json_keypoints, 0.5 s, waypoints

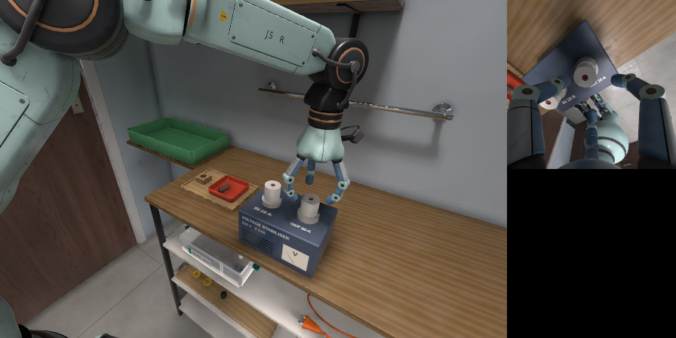R 351 -438 204, 0 1 -100, -99 -14 0, 71, tips 0 -44 147, 38 19 147, -37 23 147. Base. Camera -73 -426 486, 83 23 -50, 28 -96 2
{"arm": {"points": [350.8, -438.8, 323.7, 395.8, -431.7, 203.8, 306.1, -444.1, 203.6], "thumb": [0.0, -44.4, 146.8], "index": [37.6, 19.5, 147.0], "middle": [-36.6, 22.7, 146.6]}, "base": [0.0, 0.0, 0.000]}

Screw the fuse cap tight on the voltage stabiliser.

{"arm": {"points": [263.5, -412.9, 379.2, 311.8, -405.0, 259.2, 215.0, -418.5, 259.1], "thumb": [0.0, -47.0, 146.8], "index": [41.1, 22.5, 146.5], "middle": [-40.0, 24.0, 146.6]}}
